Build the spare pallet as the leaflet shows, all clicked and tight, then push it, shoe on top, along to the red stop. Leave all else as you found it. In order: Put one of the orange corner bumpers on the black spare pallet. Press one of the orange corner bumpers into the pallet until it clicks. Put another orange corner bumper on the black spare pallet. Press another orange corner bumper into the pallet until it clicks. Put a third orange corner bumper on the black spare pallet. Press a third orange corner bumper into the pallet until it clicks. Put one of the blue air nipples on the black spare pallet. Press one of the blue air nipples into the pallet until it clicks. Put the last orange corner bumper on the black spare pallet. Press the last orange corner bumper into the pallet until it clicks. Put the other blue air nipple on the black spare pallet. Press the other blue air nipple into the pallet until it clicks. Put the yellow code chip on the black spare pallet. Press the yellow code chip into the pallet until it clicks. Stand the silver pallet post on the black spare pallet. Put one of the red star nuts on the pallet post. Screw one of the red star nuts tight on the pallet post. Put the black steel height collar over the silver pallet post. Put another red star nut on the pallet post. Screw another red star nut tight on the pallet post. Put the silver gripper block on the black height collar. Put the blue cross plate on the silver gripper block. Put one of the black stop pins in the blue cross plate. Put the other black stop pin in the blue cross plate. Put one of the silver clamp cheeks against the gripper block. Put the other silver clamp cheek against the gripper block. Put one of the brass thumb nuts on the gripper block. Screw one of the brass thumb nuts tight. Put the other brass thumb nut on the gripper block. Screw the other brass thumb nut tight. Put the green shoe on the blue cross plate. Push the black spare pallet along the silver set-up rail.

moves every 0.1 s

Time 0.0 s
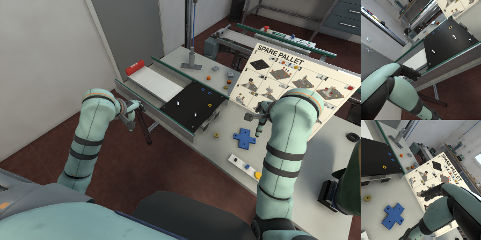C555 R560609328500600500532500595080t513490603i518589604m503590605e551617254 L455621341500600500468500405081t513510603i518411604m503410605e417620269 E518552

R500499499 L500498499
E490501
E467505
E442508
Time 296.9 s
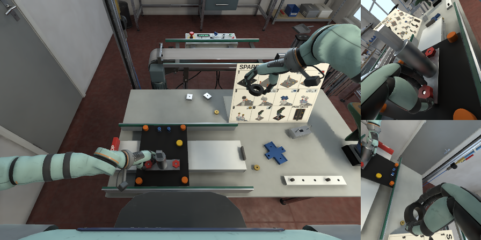C556 R560594348500600500414500550038t513513604i518563605m503564605e622558278 L465657307506600501420505440025t513480604i520442605m506442606e379585273 E500554

L499499499499500499500t500501500i499499500m500499500
L500499499499495499500t500502500i500499500m500498500
L501499499498478500500t500502500i500498500m500498500
L500499499497459500500t500504500i500496500m500496500
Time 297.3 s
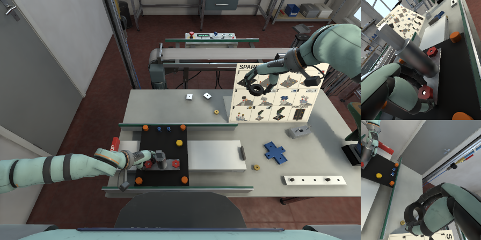C556 R560594348500600500414500550038t513513604i518563605m503564605e622558278 L465657307507600499429504429030t513482605i520441606m506440606e380590269 E500554

L499498499498450500500i500496500m500496500e524551455
L499498499498448500500
L500499499498448501500t499501500
L500499499498451501500i500499500m500500499e560546459
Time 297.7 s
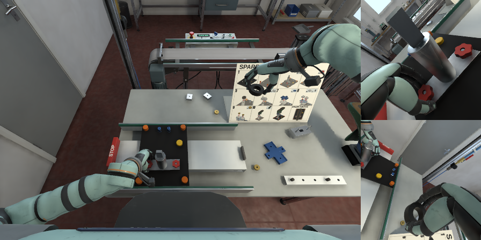C556 R560594348500600500414500550038t513513604i518563605m503564605e622558279 L465657307508600499499500400037t513485605i520437606m506436606e395612249 E500554

L499499499499469501500
hold
L499499499
hold
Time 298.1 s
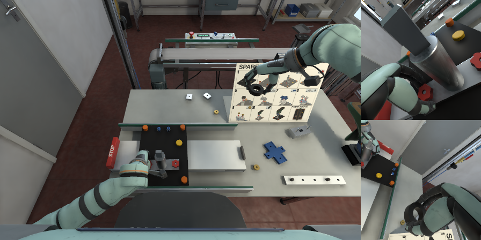C556 R560594348500600500414500550038t513513604i518563605m503564605e621558279 L465657307507600500526498403037t513485605i520436606m505436605e405618243 E500554

hold
hold
L500499499499487500500
L500499499498474500500t500497500i500503500m500502500
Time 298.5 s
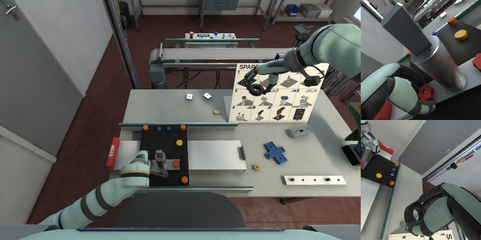C556 R560594348500600500414500550038t513513604i518563605m503564605e622558279 L465657307507600500533498406037t513485605i520436606m505436605e409620241 E500554

L500498499498470500500t500495500i500506500m500505500e549515482
L500498499498472501500t500495500
L499499499499484501500t500495500i500506500m500504500
Lt500496500i500501500
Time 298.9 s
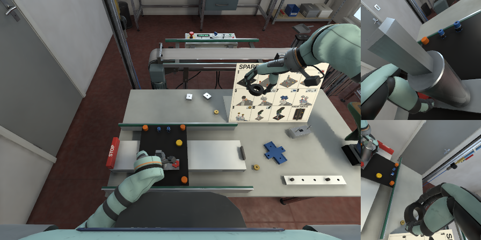C556 R560594348500600500414500550038t513513604i518563605m503564605e621558279 L465657307507600500565495424028t513481605i520441606m506440605e426625235 E500554

L499500499501502500500t500501500i500502500m500501500
L499499499501507500500t500495499i500504499m500502499
L499499499502523500500t501489497i499507498m500505498
L500499499503541500500t501484496i499509498m500507498e430479529
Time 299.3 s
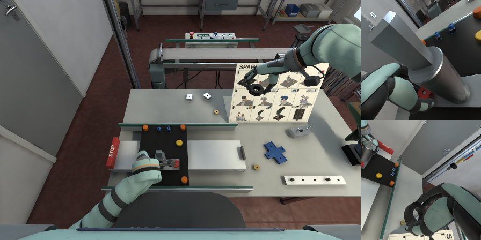C556 R560594348500600500413500550038t513513604i518563605m503564605e621558279 L465657307507600500557496418027t513480605i520442606m506441605e418623237 E500554

L499499499503550500500i499508498
L498499499503551499500i499509498
L499499499503551499500e441449545
L499498499502547500500t500489498i499506499m499505499
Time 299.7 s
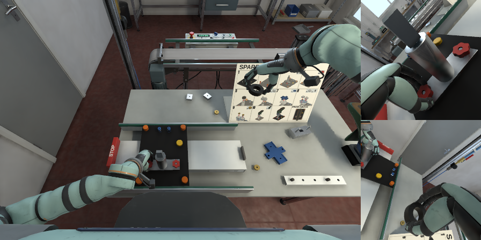C556 R560594348500600500414500550038t513513604i518563605m503564605e622558279 L466658307506600501477503403024t513479604i520443605m506442605e389606255 E500554

L498498499501529499500t500496499i500502499m500502499
Lt499501500i500499500m500499500
L500498499500500499500t498501500
L500498499500497500500t498502500i500499500m500498500
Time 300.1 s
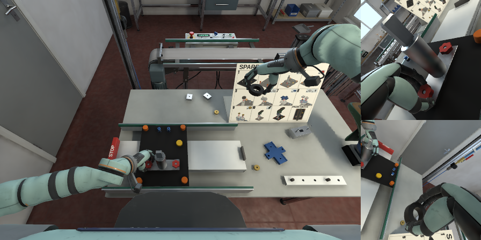C556 R560594348500600500413500550038t513513604i518563605m503564605e621558278 L465657307507600500454503411028t514481604i520441606m505440605e383598261 E500554

L499499499499489500500t499502500i500498500m500497500
L499499500499482500500t499504500i500496500m500495500
L500499500500487500500m500497500
Li500497500
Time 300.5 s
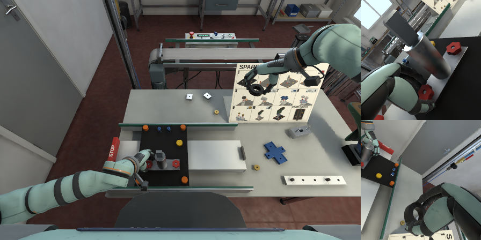C556 R560594348500600500414500550038t513513604i518563605m503564605e621558279 L465657307507600500471502404035t513484604i520437606m505436605e386604257 E500554

L500499499500499500500
Lt500501500
L499498499500497500500
L500499499499482500500
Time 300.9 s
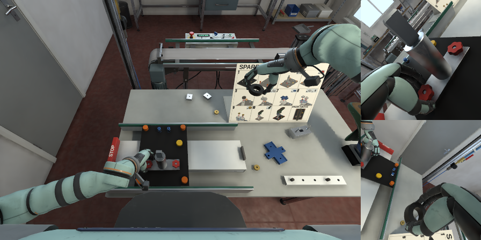C556 R560594348500600500414500550038t513513604i518563605m503564605e621558278 L465657307506600500474502404037t513485604i520436606m505436605e387604256 E500554

L501499499498467500500e534533475
L500498498498460500500
L500498499498457500500
L500499499497457501500e567529468
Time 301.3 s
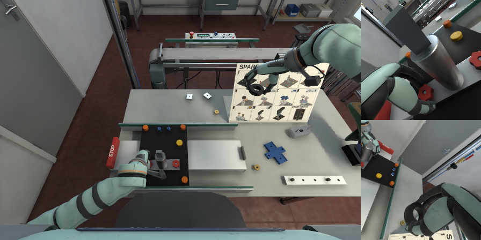C556 R560594348500600500414500550038t513513604i518563605m503564605e621558279 L465657307508600500530498405037t513485604i520436606m505436605e407619242 E500554

L499499498497461501500
L499499498499476501500
L499500499500491501500
hold
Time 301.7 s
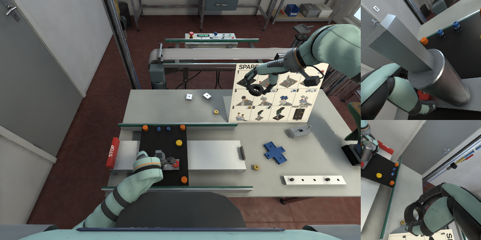C556 R560595348500600500414500550038t513513604i518563605m503564605e621558279 L465657307507600500563495423037t513485604i520436606m505436605e424625235 E500554

Lt500497500i500504499m500503500
Lt500495500i500507499m500505500
Lt500495500i500506500m500505500
Lt500495500i500504500m500505500
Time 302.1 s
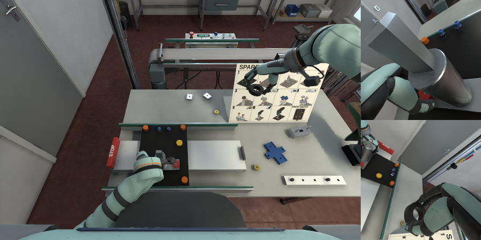C556 R560594348500600500414500550038t513513604i518563605m503564605e621558279 L465657307507600500563496423029t513482605i520441605m505440605e425625235 E500554

Lt500499500i500499500m500505500
Lt500494499i499504499m500503499
Lt502480494i498511497m499509496
Lt503468487i498517495m499515493
L500499499500503500500t503468487
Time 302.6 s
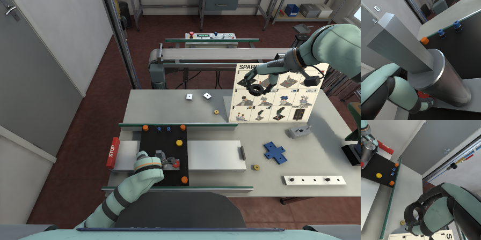C556 R560594348500600500414500550038t513513604i518563605m503564605e621558279 L465658307507600500563496422024t513479604i520443605m505442605e425625235 E500554

L499498499502518500500t503468487i498517495m500516494e467494512
L499498499503535500500t503467485i497518494m500517493
L499498499503542500500t503465483i497519493m500518492e433473533
L499498499502540499500
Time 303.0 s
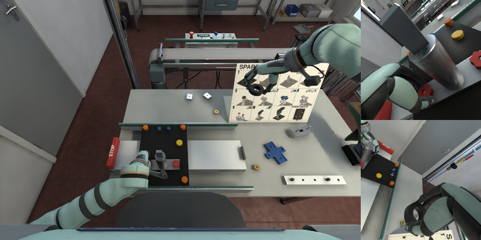C556 R560594348500600500414500550038t513513604i518563605m503564605e622558279 L465657307506600501517500401023t517478604i519442605m505443605e404618244 E500554

L499498499501525499500i499520493
Lt498473489i499516495m500512495
Lt496490498i500506499m500504499
L502498499500499500500t497500500i499500500m500498500
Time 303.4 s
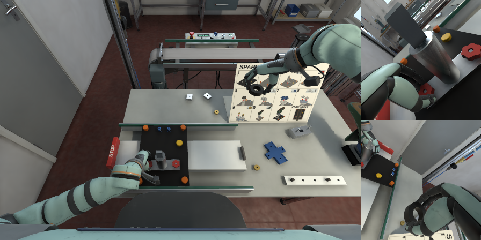C556 R560594348500600500414500550038t513513604i518563605m503564605e622558278 L465657307506600501503500400024t520479604i519441605m505444605e395612249 E500554

Rt500517498i498489498m502494499 L502498499500498500500t497501500i500499500m500498500
L501499499500498499500t498501500i500498500m500497500
L500499499500498499500t499502500i500498500m500498500
L500499499499496500500t498506500i500495500m500494500
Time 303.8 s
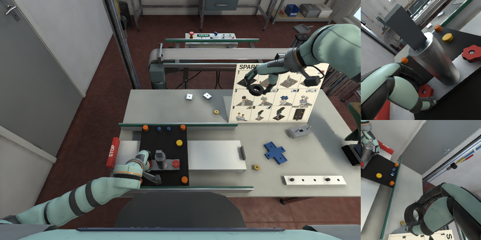C556 R560594348500600500414500550038t512513605i516563605m505564605e621558279 L465657307507600500507500400029t518481604i519439606m505440605e397613248 E500554

L500499499499489500500t496506500m500494500
L500498499499482500500t496504500i501498500m500496500e524515488
L500498499499487500500m500499500
L499499499t498500500
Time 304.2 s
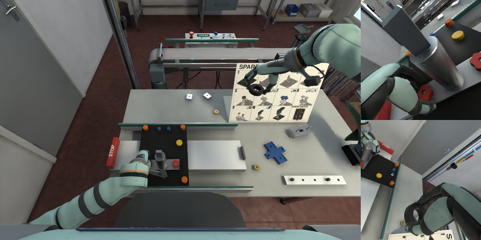C556 R560594348500600500414500550038t512513605i516563605m505564605e621558279 L465657307507600500525498403038t514486604i520436606m505435605e404618245 E500554

hold
hold
hold
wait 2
L499499500
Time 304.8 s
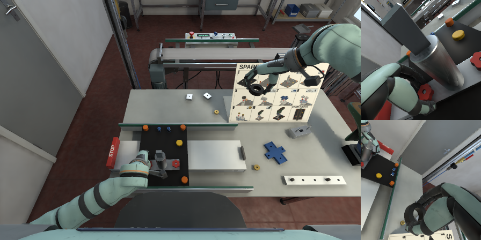C556 R560594348500600500414500550038t512513605i516563605m505564605e621558279 L465657307507600500525498403038t513486604i520436606m505436605e404618244 E500554

hold
hold
hold
Rt502517497i500489498m499494499 L499498499500496500500
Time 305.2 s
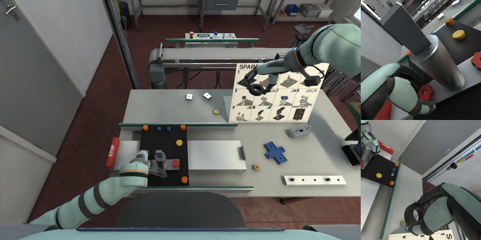C556 R560594348500600500414500550038t512513605i516563605m505564605e621558279 L465657307507600500526498403038t513486604i520436606m505436605e404618245 E500554

L499498499500493500500t500497500i500504500m500502500
Lt500495500i500506500m500505500
L500499499i500506500
Lt500496500i500506500m500504500
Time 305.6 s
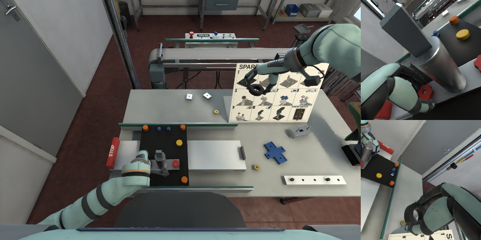C556 R560594348500600500414500550038t513513605i517563605m504564605e621558279 L465657307507600500531498405029t513482605i520441606m505440605e407619243 E500554

Lt500496500i500506500m500504500
Lt500501500i500501499m500504500
Rt500517497 Lm500505500
Lt500492498i499507498m500502499
Lt502476493i498514496m500508496
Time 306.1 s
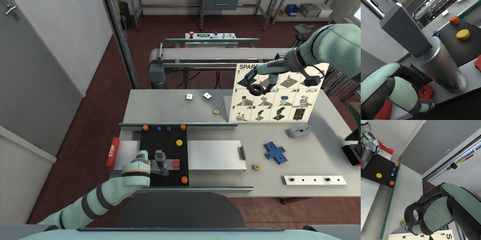C556 R560594348500600500414500550038t513513605i517563605m504564605e621558278 L465657307507600500531498405026t513481604i520443605m505443605e407619243 E500554

Lt502471490i498517495m500512494
L499499498500503500500t502473491m500512495
L499498499501518500500
L499498499503534500500t502472489i498518494m499513495e453470530
